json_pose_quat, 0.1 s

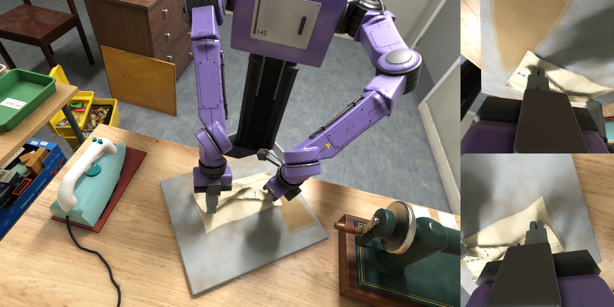R 679 -62 811, 32 11 -94, 39 -92 2, 2. L 590 95 804, -11 -14 -98, 80 -60 0, 2. Camera 1010 14 1464, -63 -9 -77, -25 97 9
{"right": {"position": [0.679, -0.062, 0.811], "rotation": [0.022, -0.966, -0.196, -0.169], "gripper": 0.002}, "left": {"position": [0.590, 0.095, 0.804], "rotation": [0.040, 0.891, 0.444, -0.079], "gripper": 0.002}}

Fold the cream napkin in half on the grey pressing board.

{"right": {"position": [0.684, -0.062, 0.810], "gripper": 0.001}, "left": {"position": [0.589, 0.096, 0.804], "rotation": [0.039, 0.891, 0.445, -0.079], "gripper": 0.001}}
